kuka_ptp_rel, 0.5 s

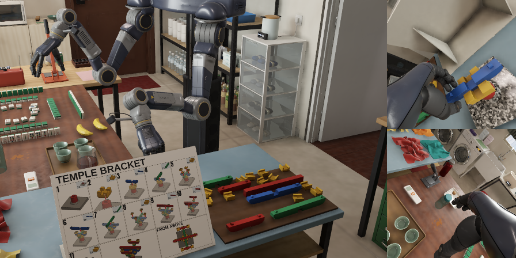R joints 12 45 4 104 7 -113 -11, 521 -281 319, 0 0 -100, 100 0 0, 96, tips 15 -12 123, 21 106 124, 4 106 125, -13 107 122, -28 104 102. L joints 17 30 -22 79 -26 -99 61, 522 334 115, -12 5 -99, -39 -92 0, 27, tips 15 -25 125, 24 -68 126, 6 -68 125, -10 -40 65, -22 -40 59. Torso joints 686. Base. Camera 1340 1281 837, -67 -61 -42, -68 73 1

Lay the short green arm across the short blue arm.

R: PTP_REL {A1 0.00, A2 0.00, A3 0.01, A4 0.08, A5 0.01, A6 -0.06, A7 0.00}
L: PTP_REL {A1 6.75, A2 -7.62, A3 1.28, A4 12.98, A5 -1.46, A6 0.07, A7 -7.88}
L: GRIP(27.8)
